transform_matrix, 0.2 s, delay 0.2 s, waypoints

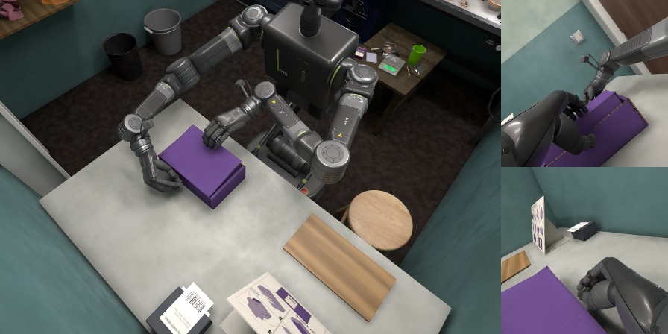R 660 -12 912, -40 70 -59, 87 50 0, 0, tips 15 42 124, 21 52 126, 4 49 125, -12 51 122, -28 53 109. L 486 -22 954, 59 -11 -80, -79 15 -60, 45, tips 15 -19 124, 21 -79 125, 4 -78 125, -13 -76 121, -28 -76 110. Base. Camera 865 449 1804, -39 -32 -86, -67 74 2
right matrix: -0.290 0.868 -0.403 0.660 0.511 0.497 0.702 -0.012 0.809 -0.002 -0.588 0.912; gripper: 0.000; thumb: 0.015 0.042 0.124; index: 0.021 0.052 0.126; middle: 0.004 0.049 0.125; ring: -0.012 0.051 0.122; little: -0.028 0.053 0.109
left matrix: -0.187 -0.787 0.588 0.486 -0.982 0.151 -0.111 -0.022 -0.002 -0.599 -0.801 0.954; gripper: 0.045; thumb: 0.015 -0.019 0.124; index: 0.021 -0.079 0.125; middle: 0.004 -0.078 0.125; ring: -0.013 -0.076 0.121; little: -0.028 -0.076 0.110
base: 0.000 0.000 0.000

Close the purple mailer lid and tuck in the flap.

right matrix: -0.290 0.868 -0.403 0.661 0.511 0.497 0.702 -0.012 0.809 -0.002 -0.588 0.912; thumb: 0.015 0.045 0.123; index: 0.021 0.049 0.125; middle: 0.004 0.048 0.125; ring: -0.012 0.052 0.122
left matrix: -0.188 -0.858 0.477 0.482 -0.982 0.164 -0.091 -0.021 -0.001 -0.486 -0.874 0.934; gripper: 0.057; thumb: 0.015 -0.013 0.124; index: 0.021 -0.086 0.124; middle: 0.004 -0.086 0.125; ring: -0.013 -0.080 0.122; little: -0.028 -0.083 0.110
